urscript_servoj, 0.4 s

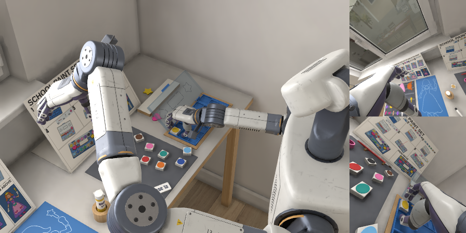R joints -17 36 10 105 5 -44 36, 477 -496 25, 25 -18 -95, 88 -37 30, 45, tips 15 16 124, 24 76 125, 6 76 125, -10 41 63, -22 39 56. L joints 109 9 -73 70 69 -97 57, 625 -9 518, 0 0 -100, -100 0 0, 96, tips 15 12 123, 21 -106 124, 4 -106 125, -13 -107 122, -28 -104 102. Torso joints 659. Base. Camera 204 746 1310, 16 -70 -69, -98 -21 -1
servoj([-0.2929, 0.6278, 0.1784, 1.8271, 0.0855, -0.7708, 0.6311]) # right
rq_move(136) # right
set_thumb([0.015, 0.016, 0.124]) # right
set_index([0.024, 0.076, 0.125]) # right
set_middle([0.006, 0.076, 0.125]) # right
set_ring([-0.010, 0.041, 0.063]) # right
set_little([-0.022, 0.039, 0.056]) # right
servoj([1.9095, 0.1635, -1.2718, 1.2231, 1.1995, -1.6904, 0.9925]) # left
rq_move(0) # left
set_thumb([0.015, 0.012, 0.123]) # left
set_index([0.021, -0.106, 0.124]) # left
set_middle([0.004, -0.106, 0.125]) # left
set_ring([-0.013, -0.107, 0.122]) # left
set_little([-0.028, -0.104, 0.102]) # left
set_torso([0.659])
set_base([0.000, 0.000, 0.0000])

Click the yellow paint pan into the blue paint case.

servoj([-0.2608, 0.8243, 0.1401, 1.8150, 0.4684, -0.9585, 0.5507]) # right
rq_move(141) # right
set_thumb([0.015, 0.018, 0.124]) # right
set_middle([0.006, 0.075, 0.125]) # right
set_ring([-0.010, 0.041, 0.065]) # right
set_little([-0.021, 0.039, 0.059]) # right
set_base([0.000, 0.000, -0.0002])
